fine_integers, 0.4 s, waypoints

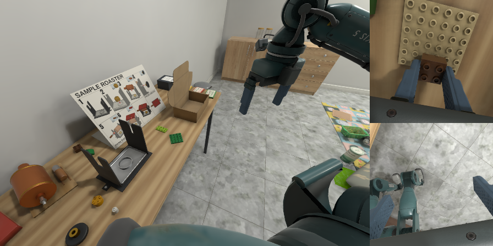R 338 -352 332, 0 0 -100, 0 -100 0, 110. L 225 650 44, -1 0 -100, -74 -67 1, 31. Base. Camera 108 -31 548, 71 -28 -65, -37 -93 0
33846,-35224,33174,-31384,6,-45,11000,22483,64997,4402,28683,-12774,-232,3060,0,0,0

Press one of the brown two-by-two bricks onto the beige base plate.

33845,-35220,33175,-31385,6,-43,11000,22595,65296,2815,28695,-12794,-215,0,-7,-7,-2
